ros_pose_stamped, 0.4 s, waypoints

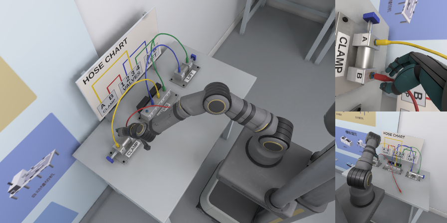R 621 224 100, 39 -45 -80, 77 64 2, 24, tips 12 21 105, 20 57 105, 6 58 106. Base. Camera 110 510 1152, 33 -38 -86, -82 -56 -7
pose: {position: {x: 0.6206, y: 0.2238, z: 0.0997}, orientation: {x: 0.406, y: 0.857, z: -0.127, w: 0.289}}
gripper: {position: 0.0242}
thumb: {thumb_x: 0.0125, thumb_y: 0.0205, thumb_z: 0.1045}
index: {index_x: 0.0197, index_y: 0.0572, index_z: 0.1053}
middle: {middle_x: 0.0057, middle_y: 0.0575, middle_z: 0.1056}
base: {forward: 0.0000, left: 0.0000, turn_left: 0.000}

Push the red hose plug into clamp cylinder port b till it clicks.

pose: {position: {x: 0.6210, y: 0.2239, z: 0.1036}, orientation: {x: 0.423, y: 0.868, z: -0.113, w: 0.233}}
thumb: {thumb_x: 0.0127, thumb_y: 0.0200, thumb_z: 0.1043}
index: {index_x: 0.0189, index_y: 0.0567, index_z: 0.1054}
middle: {middle_x: 0.0057, middle_y: 0.0574, middle_z: 0.1056}
base: {forward: 0.0001, left: 0.0000, turn_left: 0.000}
